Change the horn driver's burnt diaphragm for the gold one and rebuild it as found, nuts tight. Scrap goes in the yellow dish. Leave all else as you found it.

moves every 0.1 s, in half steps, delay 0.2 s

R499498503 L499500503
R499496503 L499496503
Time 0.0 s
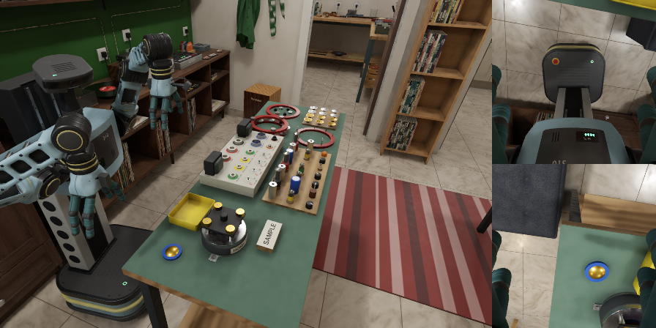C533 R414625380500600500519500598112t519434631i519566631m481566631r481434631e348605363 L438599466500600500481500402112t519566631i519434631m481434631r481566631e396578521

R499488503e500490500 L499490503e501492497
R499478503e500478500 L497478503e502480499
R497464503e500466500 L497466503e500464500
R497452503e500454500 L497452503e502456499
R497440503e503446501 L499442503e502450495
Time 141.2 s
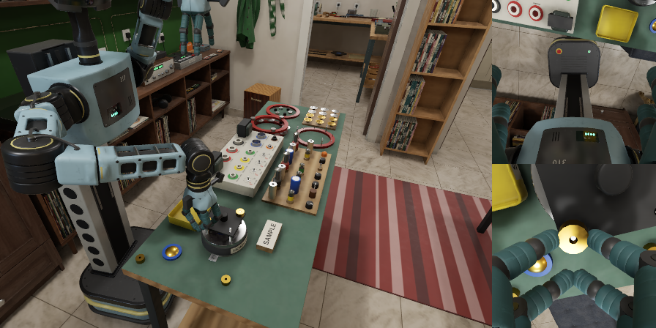C533 R475643390500600500593500463019t519482630i519517631m481506627r481493627e406575361 L467542464500600500482500402112t519566631i519434631m481434631r481566631e425520518

R489498504500562500500t500495500i500505500m500510501r500491501e495494498
R479498507499612498500t500495500i500505499m500512502r500489502
R479498512499630498500t500499501i500502500m500511503r500489503
R480498515499634498500t500501500m500508502r500492502
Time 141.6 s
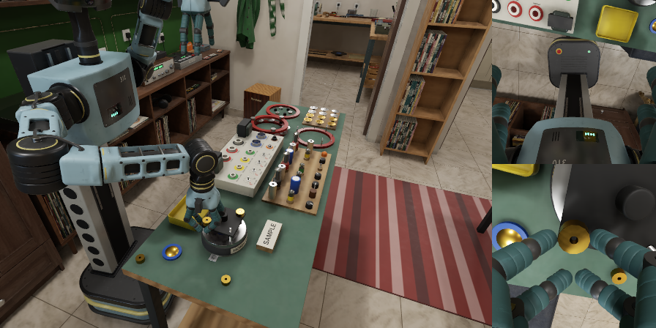C533 R476643390500600500597500474029t519477631i519522631m481512628r481488628e406575361 L467542464500600500482500402112t519566631i519434631m481434631r481566631e425520519

R485498518500634500500
R488498519500634500500m500503501r500497501e500498500
R491498522500634500500t500504500i500495500m500496500r500503500e506492504
R493498524500634500500m500496500r500504500 Le503502497
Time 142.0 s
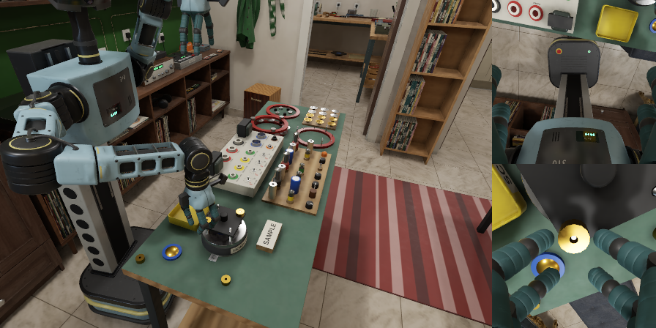C533 R473643392500600500553500415030t519477631i519523631m481521631r481479630e404575360 L467542464500600500482500402112t519566631i519434631m481434631r481566631e425520519

R497498522500612500500t500504500i500495500m500495500
R498498513500572500500t500499500i500495500m500497500r500504500
Rt500506498i500491497m500492497r500508497
Rt500518493i500473487m500475488r500525488
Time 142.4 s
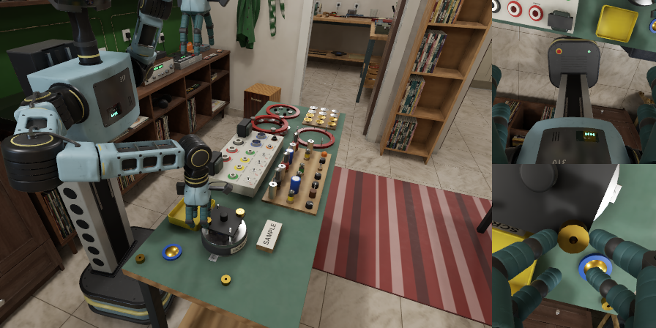C533 R472643395500600500485500401022t519481631i519519631m481517631r481482631e406573361 L467542464500600500482500402112t519566631i519434631m481434631r481566631e425520519

Rt500527486i500461475m500463476r500536476
Rm500471479r500529480
R498498501499492498500t499524489i500466480m500478486r500522487
R497496497499458498500t499522491i500468482m500480488r500520489
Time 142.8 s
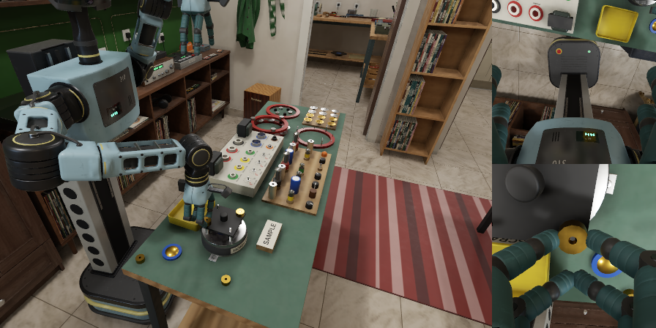C533 R472643396500600500477500403017t519483630i519516630m481504626r481495626e406574361 L467542464500600500482500402112t519566631i519434631m481434631r481566631e425520519

R499496490500418500500t500521491i500469483m500481489r500519490
R498496484500386500500t500520492i500470484m500482490r500518490
R502498482500370500500t500518492i500472485m500484491r500516491
R507498483500366500500t500517493i500474487m500486492r500514492
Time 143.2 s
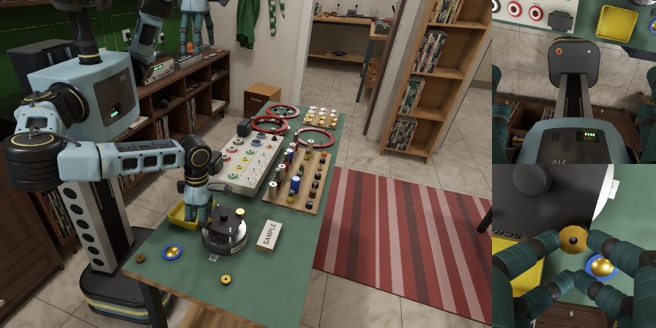C533 R472643394500600500503500400017t519483630i519516630m481505627r481495627e405574361 L467542464500600500482500402112t519566631i519434631m481434631r481566631e425520519

R509498484500364500500t500516494i500476489m500487493r500512494
R512498487500366500500t500515494i500477489m500489493r500511494
R516498490500366500500t500514495i500478490m500489495r500510495
R517498494500366500500m500490495r500509495e516498509
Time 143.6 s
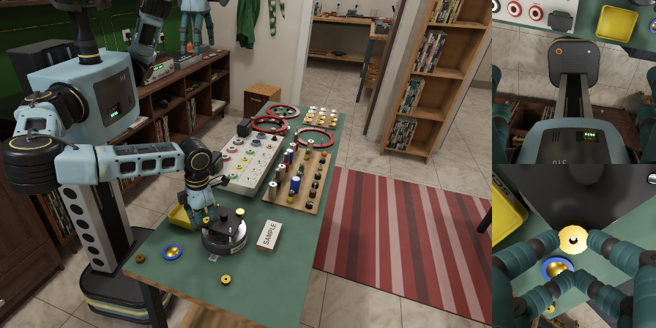C533 R474643391500600500570500429017t519483630i519516631m481505627r481494627e405575360 L467542464500600500482500402112t519566631i519434631m481434631r481566631e425520519

R518496498500372500500t500513495i500479490
R513494500500406500500i500479491m500491495r500508496
R507490502i500480491
hold
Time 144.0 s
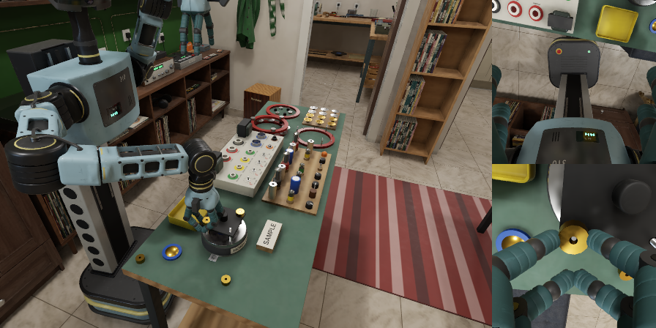C533 R477643390500600501600500495017t519483630i519516631m481506627r481494627e407575362 L467542464500600500482500402112t519566631i519434631m481434631r481566631e425520519

hold
hold
hold
R497482499498514501500t500512496i500481492m500493496r500507497
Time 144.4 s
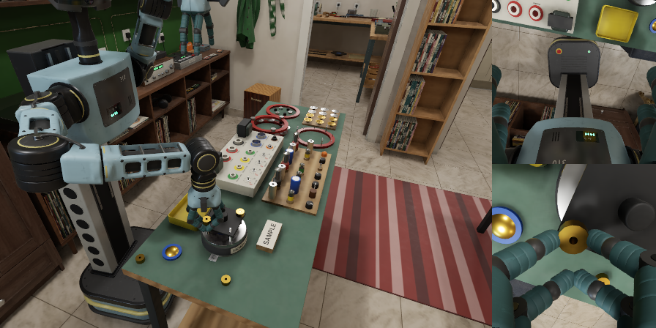C533 R477642390500600501600500509018t519483630i519516631m481506627r481494627e407575362 L467542464500600500482500402112t519566631i519434631m481434631r481566631e425520519

R495468493500532500500t500511496i500482493m500493497r500506497
R491464475499570498500i500483493m500494497r500505497
R487474456499604498500
R485490440500628500500t500510497r500505498
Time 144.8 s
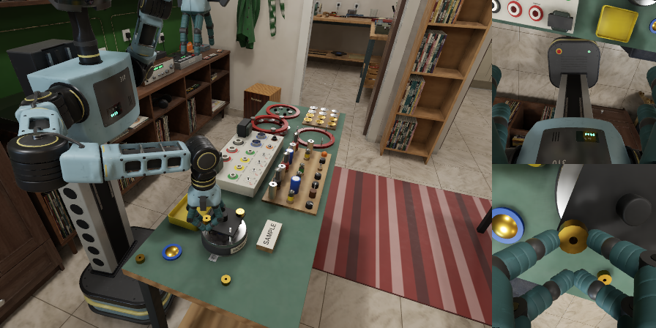C533 R477639389500600501600500499018t519483630i519517631m481506627r481494627e406574361 L467542464500600500482500402112t519566631i519434631m481434631r481566631e425520519

R485502433500640500500m500495498e472498487
R485516433500642500500
R484522436498644501500
R483534440498644501500
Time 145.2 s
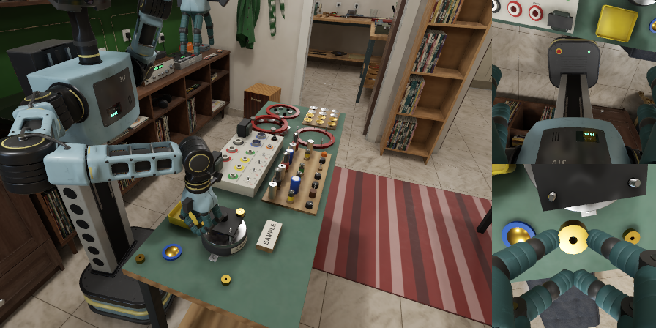C533 R475638379500600501576500435018t519482630i519517631m481506627r481493627e401574359 L467542464500600500482500402112t519566631i519434631m481434631r481566631e425520519

R485542446498642501500
R489556457499638498500
R492566471499624498500
R495582485499586498500i500484494r500504498e509518501
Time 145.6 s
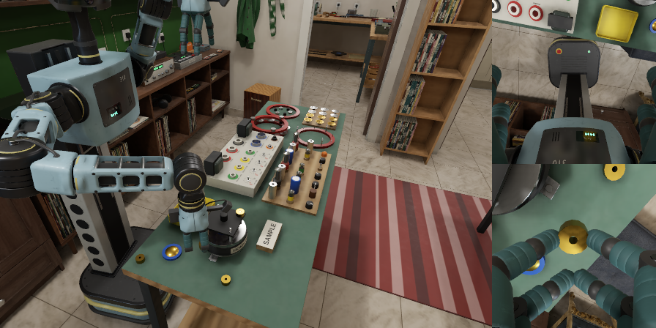C533 R473644369500600500505500400018t519483630i519517631m481506628r481494627e398576357 L467542464500600500482500402112t519566631i519434631m481434631r481566631e425520519

R496590495500546500500
R498582501
R497568503
R496544501
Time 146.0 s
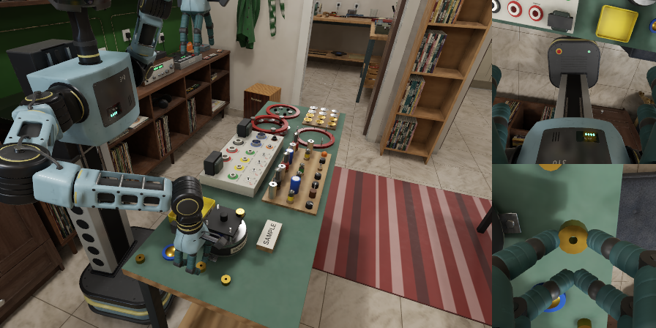C533 R472657366500600500459500409018t519483630i519517631m481506627r481493627e400580358 L467542464500600500482500402112t519566631i519434631m481434631r481566631e425520519

R497526503
R499510503
R499504503
hold
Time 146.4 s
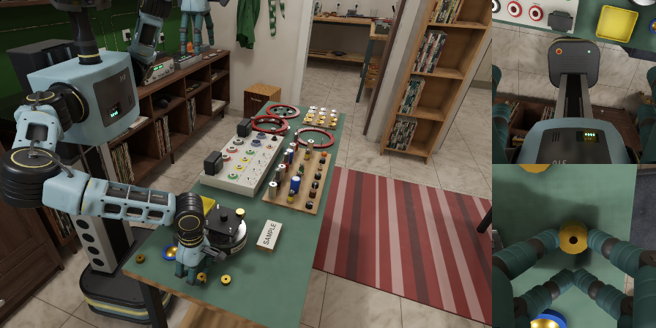C533 R472665366500600500459500409018t519483630i519517631m481506627r481493627e401582359 L467542464500600500482500402112t519566631i519434631m481434631r481566631e425520519

hold
Rt500508497i500488495m500496498r500503498
Rt500503499i500496498m500499499r500501499
Rt500499500i500501500m500501500r500499500
Rt500497500i500503500m500503500r500497500
Rt500495500i500505500m500505500r500495500
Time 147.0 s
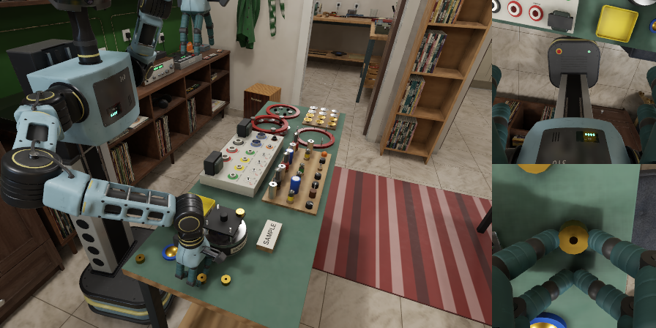C533 R472665366500600500459500409020t519482630i519518631m481507628r481493627e401582359 L467542464500600500482500402112t519566631i519434631m481434631r481566631e425520519

Rt500494500i500505500m500511502r500489502
Rt500497500i500503500m500512503r500489503
Rm500510503r500490503
Rm500507502
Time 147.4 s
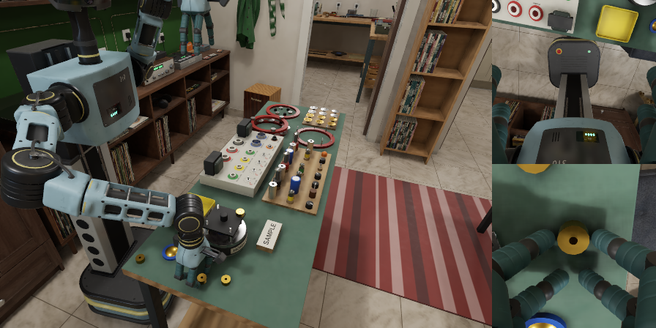C533 R472665366500600500459500409031t519476631i519523631m481516629r481484629e401582359 L467542464500600500482500402112t519566631i519434631m481434631r481566631e425520519

Rr500496501
R499494503
R499476503
R499454503498506501500t500499500i500502500m500503500r500498500
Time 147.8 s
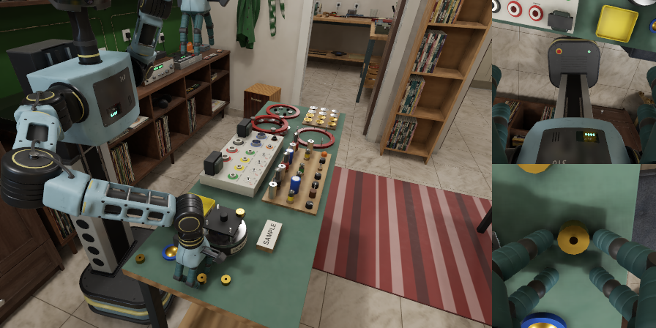C533 R472665366500600500459500409031t519476631i519523631m481522631r481478631e401582359 L467542464500600500482500402112t519566631i519434631m481434631r481566631e425520519

R499430503497528499500
R501414504500556500500m500502500
R505408509500590500500
R510410518500616500500
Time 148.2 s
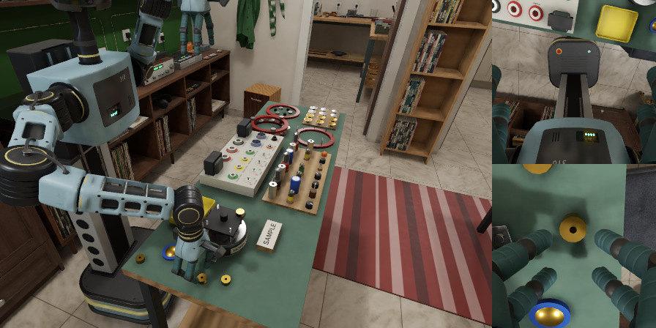C533 R472656366500600500448500415033t519475631i519525631m481524631r481476631e399579358 L467542464500600500482500402112t519566631i519434631m481434631r481566631e425520519

R518416528500634500500e518472509
R527422535500642500500e531470515
R535430545500644500500
R541438551500644500500
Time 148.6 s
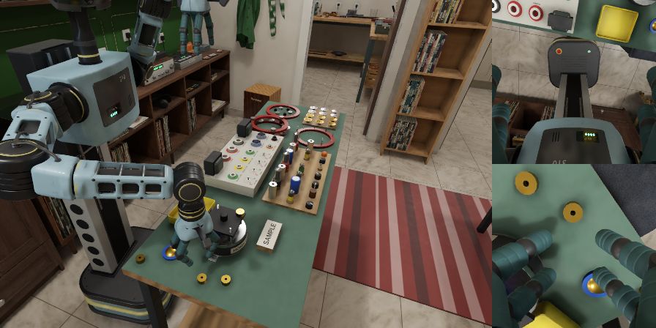C533 R475642370500600500405500468033t519475631i519525631m481524631r481476631e400575358 L467542464500600500482500402112t519566631i519434631m481434631r481566631e425520519

R548450559500644500500
R552462564500644500500
R555472567500644500500
R554480570500644500500e561482548
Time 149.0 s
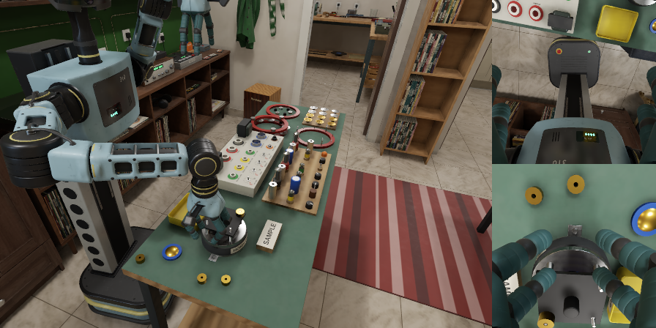C533 R483634378500600500412500547034t519475631i519525631m481525631r481476631e408571363 L467542464500600500482500402112t519566631i519434631m481434631r481566631e425520519

R557490571499642498500
R556496569499642498500
R556504569499644498500
R554512570501644497500
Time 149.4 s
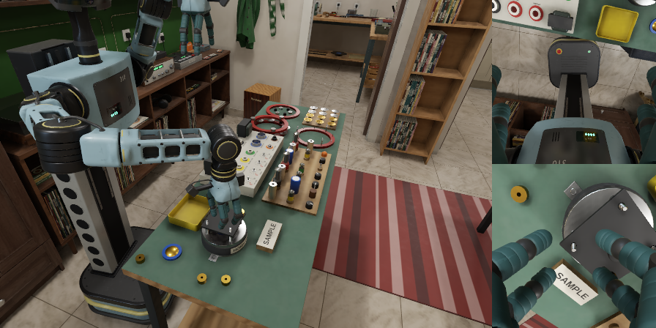C533 R492631389499600500473500596034t519475631i519525631m481525631r481476631e419569371 L467542464500600500482500402112t519566631i519434631m481434631r481566631e425520519

R550524565499642498500
R545536556499632498500
R531544540499594498500
R514546523501552497500
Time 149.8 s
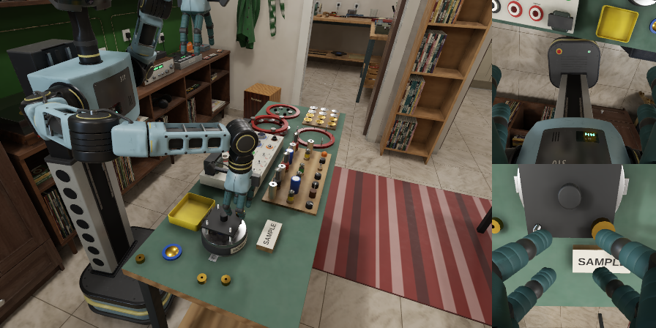C533 R501635399499600500550501587034t519475631i519525631m481525631r481476631e428571381 L467542464500600500482500402112t519566631i519434631m481434631r481566631e425520519

R503538508
R496528501
R496518501
R499512503500500500500t500505500i500495500m500495500r500504500
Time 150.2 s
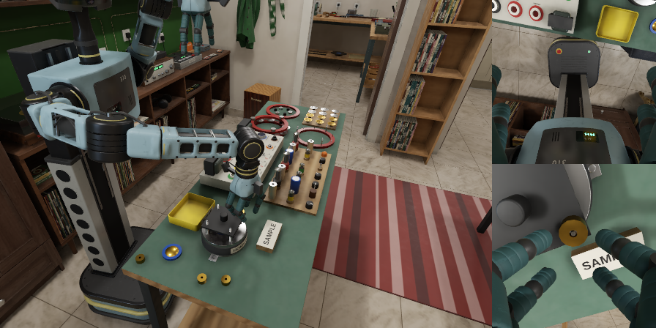C533 R504642402500600500568500573034t519475631i519525631m481525631r481476631e430574384 L467542464500600500482500402112t519566631i519434631m481434631r481566631e424520519

R499506503t500509500
Rt500504500m500495500r500504500
Rt500504500i500495500m500495500r500504500
Rt500499500i500496500m500495500r500504500
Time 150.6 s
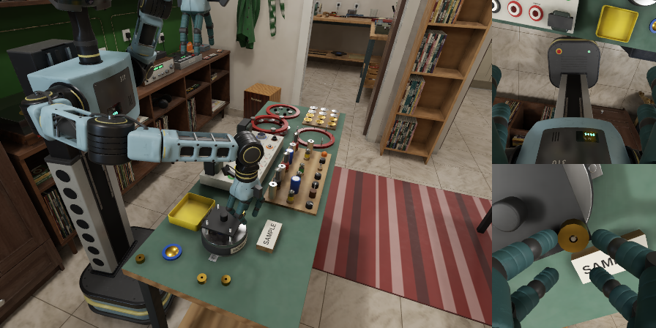C533 R504643402500600500568500573023t519481631i519521631m481520631r481479631e430575384 L467542464500600500482500402112t519566631i519434631m481434631r481566631e425520519

Ri500496500r500504500
Rt500510497i500485495m500485495r500514495
Rt500521491i500471485m500472485r500528486
Rt500526487i500464477m500467478r500533479
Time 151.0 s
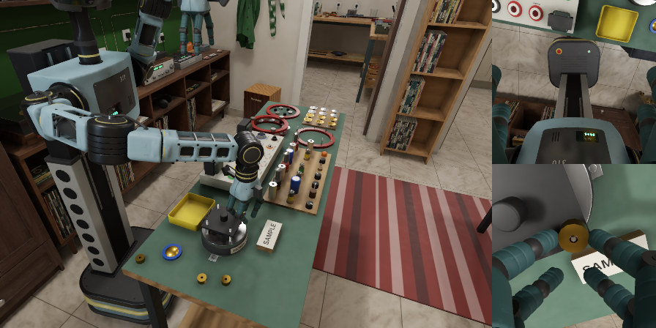C533 R504643402500600501568500573020t519482631i519517631m481513630r481486630e430575384 L467542464500600500482500402112t519566631i519434631m481434631r481566631e425520519

Rt500521490i500468482m500480487r500520488
Rt500520491i500470484m500483490r500517490
Rt500518493i500473486m500485492r500515492
Rt500517493i500474487m500487492r500513493
Rt500516494i500475488m500488493r500512494
Rt500515494i500477489m500489494r500511494
R497498503500492500500t500515495i500478490m500490495r500510495
R499498504500476500500t500514495i500479491r500509496
R501498508500452500500m500491496
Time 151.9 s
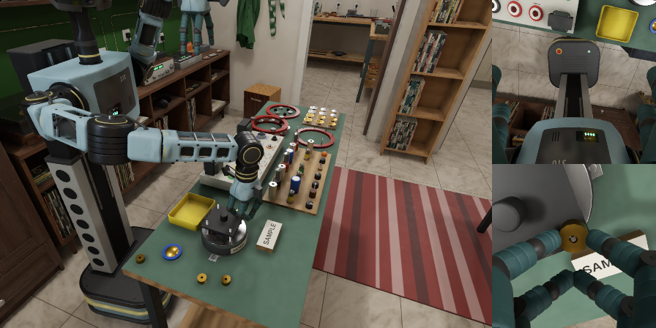C533 R504644402500600501568500573017t519483630i519516631m481505627r481494627e430575384 L467542464500600500482500402112t519566631i519434631m481434631r481566631e424520519

R502498512500426500500t500513495i500480491m500492496r500508496
R504498518500398500500t499512496i500481492m500493497r500507497
R502498523500372500500i500482492m500494497r500506497
R499498526500356500500t500511496i500483493r500505498
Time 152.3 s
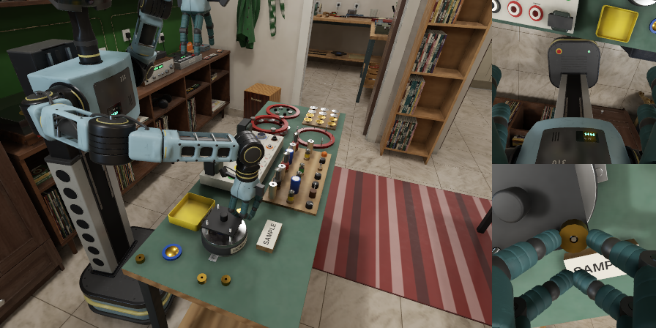C533 R504643403500600501545500589017t519483630i519517631m481505627r481494627e431575385 L467542464500600500482500402112t519566631i519434631m481434631r481566631e424520519

R495498527499346498500t500511497m500495498
R490498525499344498500t500510497i500484494r500504498
R483498523499342498500m500496498e499494496
R479500520498344501500t500509497i500485495m500497499r500503499e496494495
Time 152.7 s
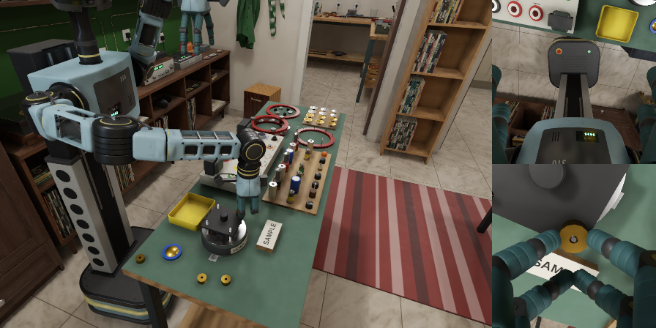C533 R505643407500600500468499595018t519483631i519517631m481505627r481493627e432576386 L467542464500600500482500402112t519566631i519434631m481434631r481566631e424520519

R476500515498342501500i500486495m500498499r500502499
R474498509500344500500t500508497i500487495
R472498504501342502500i500488496m500499500r500501500
R472498499501344502500t500504499i500494498r500501500
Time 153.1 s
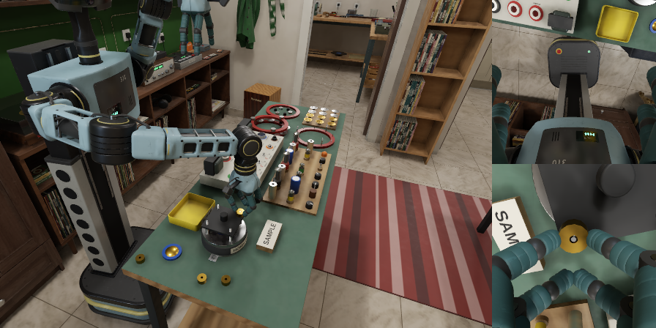C533 R502643410500600499406500534018t519483631i519517631m481506628r481493628e430575384 L467542464500600500482500402112t519566631i519434631m481434631r481566631e425520518

R474498492500342500500t500501500i500501500m500499500r500501500
R483498495500396500500t500498500i500502500m500502500r500498500
R496500501500490500500t500496500i500504500m500504500r500496500
R509500507500580500500t500494500i500506500m500511501r500491501
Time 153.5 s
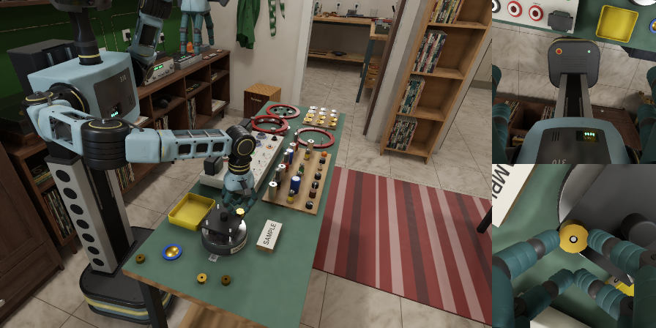C533 R498643409500600500414500449020t519482631i519518631m481506628r481492628e427576380 L467542464500600500482500402112t519566631i519434631m481434631r481566631e425520518

R519500510500634500500t500495500i500504500m500512502r500489502
R524498507500652500500t500499500m500511502r500490502
R523498500500658500500m500507502r500493502e519494529
R521498495500658500500t500501500m500505501e515498524
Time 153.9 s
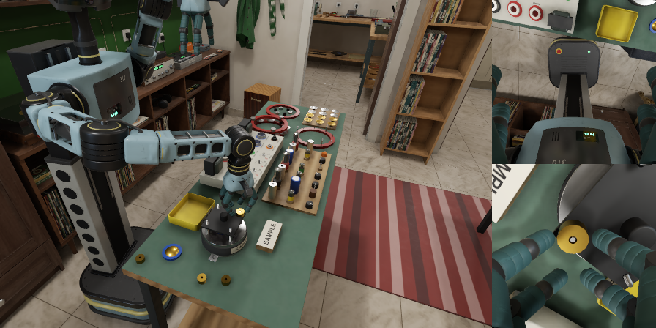C533 R499643410500600500401500484031t519476631i519523631m481517630r481483629e429576382 L467542464500600500482500402112t519566631i519434631m481434631r481566631e425520518

R519498489499658498500r500497501e514494523
R516498486499658498500e510502516
R513498483499658498500e509498514
R508498480500656500500e508500510
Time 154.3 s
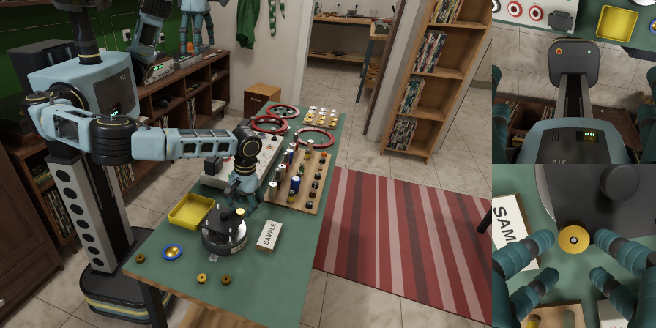C533 R503644409499600500426499567030t519477631i519523631m481522631r481478631e431576386 L467542464500600500482500402112t519566631i519434631m481434631r481566631e425520519

R503498478500656500500
R496498476500656500500t500505500i500495500m500496500r500505500
R491498475499658498500
R489498481500632500500t500505500i500495500m500496500r500505500
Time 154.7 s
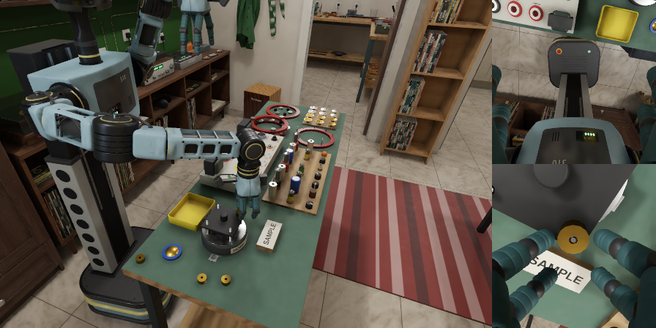C533 R505644405500600500505500600030t519477631i519523631m481523631r481477631e432575386 L467542464500600500482500402112t519566631i519434631m481434631r481566631e425520519

R490498491500584500500t500504500i500495500m500496500r500504500
Rt500505498i500491497m500492498r500508497
Rt500516493i500474488m500477490r500523489
Rt500524487i500463478m500467480r500533480
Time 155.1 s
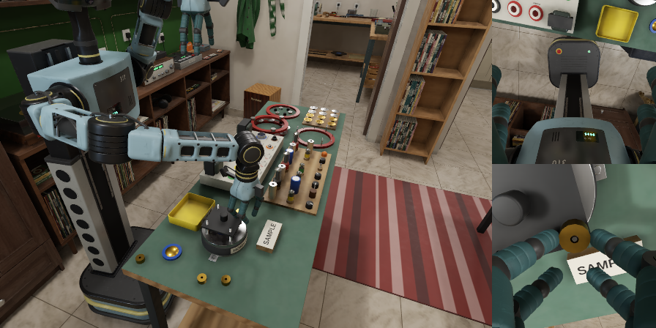C533 R504643402500600500567500575022t519482631i519520632m481518631r481483631e430574384 L467542464500600500482500402112t519566631i519434631m481434631r481566631e425520519

Rt500521490i500467482m500477487r500523487
R498498505500492500500t500519492i500470485m500485492r500515492
R501496510500452500500t500518493i500471486m500486493r500514493
R504496518500404500500t500517493i500472486m500487493r500513493
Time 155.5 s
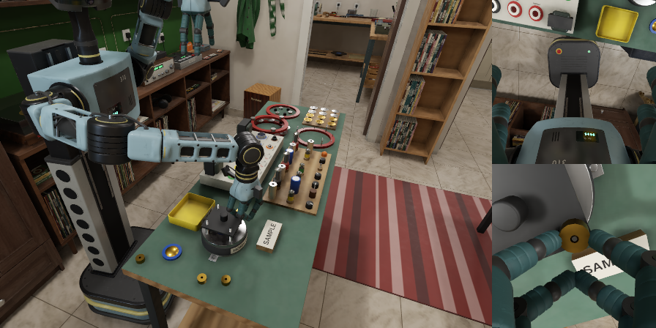C533 R504644402500600500568500573018t518484630i519518631m481506626r481495626e430574384 L467542464500600500482500402112t519566631i519434631m481434631r481566631e424520519

R506496523500364500500t500516494i500473488m500488494r500512494
R503498527500348500500t500515494i500475489m500489494r500510495
R497496529500344500500t500515495i500476490m500490495r500509496
R490496527500342500500t500514495i500477490m500491496r500508496
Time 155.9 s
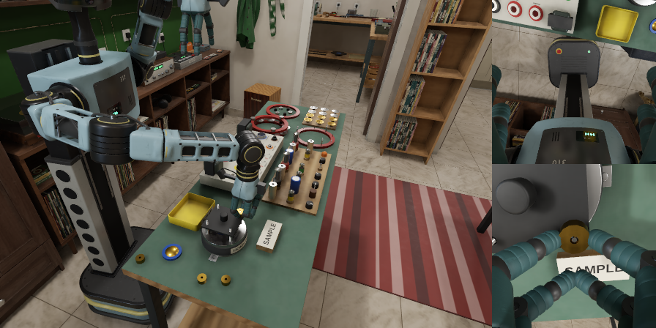C533 R505644404500600501523499597018t519483630i519518631m481506627r481495626e431576386 L467542464500600500482500402112t519566631i519434631m481434631r481566631e424520519

R486498526500342500500i500478491m500492496
R480498522500342500500t500513495i500480492m500493497r500507497
R476498517500342500500i500481492m500494497r500506497
R475498513500342500500t500512496i500482493m500495498r500505498
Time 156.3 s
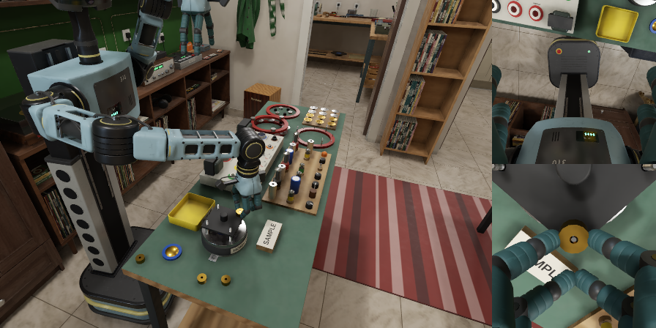C533 R504644408499600500439499579018t519483631i519517631m481507627r481495627e431576386 L467542464500600500482500402112t519566631i519434631m481434631r481566631e424520519

R473498507500342500500e490496484
R471498502500344500500t500509497i500486495m500496498r500503498
R473498497500344500500t500503499i500495498m500499499r500501499
R476498492500360500500t500499500i500501500m500501500r500499500
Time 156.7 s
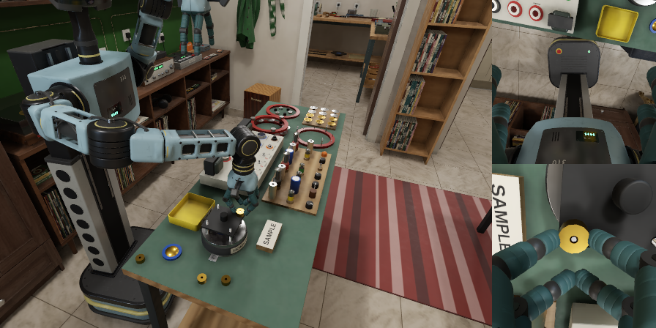C533 R500643410500600500400500502019t519483631i519518631m481507627r481495627e429576382 L467542464500600500482500402112t519566631i519434631m481434631r481566631e424520519

R489498498500440500500t500497500i500503500m500503500r500497500
R503498503500536500500t500495500i500505500m500505500r500495500
R516498509500612500500t500494500m500510502r500489502
R522498509500646500500t500497500m500511503r500488503
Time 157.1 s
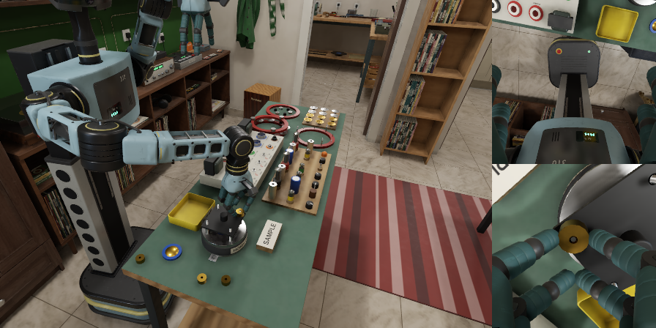C533 R497643409500600500418500442024t519480631i519520631m481509628r481492627e428576380 L467542464500600500482500402112t519566631i519434631m481434631r481566631e425520519

R523498505500656500500i500501500m500509503r500489503
R523498498500658500500t500501500m500506502
R520498491499658498500m500504501e517496524
R519498487499658498500r500498501
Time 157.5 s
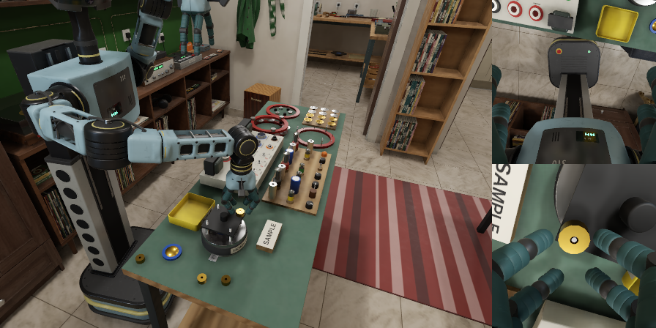C533 R501643410500600500401500517031t519476631i519523631m481520630r481480630e430577384 L467542464500600500482500402112t519566631i519434631m481434631r481566631e425520519

R515498482497658499500r500498501
R510498481500658500500
R505498479500658500500
R498498477500658500500t500505500i500495500m500495500r500505500
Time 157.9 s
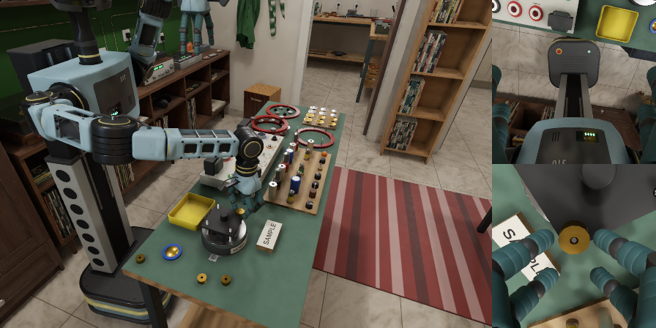C533 R504643408500600500452500588030t519477631i519523631m481522631r481477631e432576386 L467542464500600500482500402112t519566631i519434631m481434631r481566631e425520519

R493500475500658500500
R488498479500648500500t500505500i500495500r500505500
R491498486499608498500t499500500i500499500m500499500r500501500
Rt500511496i500482493m500484494r500517494
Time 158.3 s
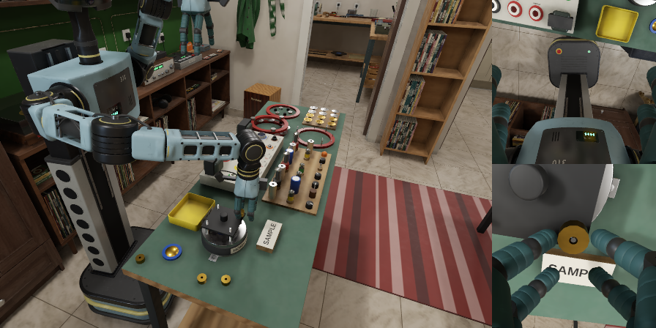C533 R504644403499600500538500593023t519481631i519520631m481519631r481481631e431575385 L467542464500600500482500402112t519566631i519434631m481434631r481566631e425520519

Rt500521490i500467483m500469484r500531484
Rt500526487i500462477m500465478r500535478
Rt500522489i500467480m500479486r500521486
R497496503500500500500t500521491i500468483m500481489r500519489
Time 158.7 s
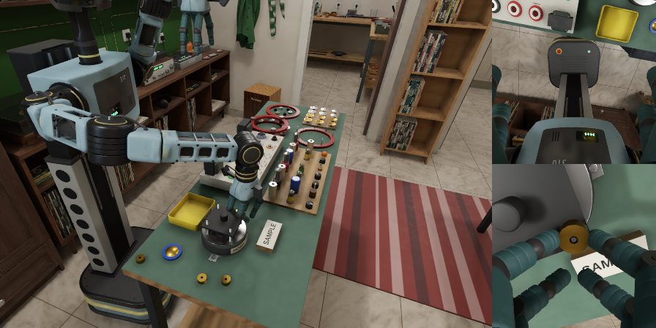C533 R504644402500600500568500573017t519483630i519517631m481505626r481495627e430575384 L467542464500600500482500402112t519566631i519434631m481434631r481566631e425520519

Rt500519492i500471485m500484491r500516491
Rt500518493i500472486m500485492r500515492
R500496506500474500500t500517494i500474488m500487493r500513493
R504496511500426500500t500516494i500475489m500488494
R505498520500380500500i500476489m500489494r500511494
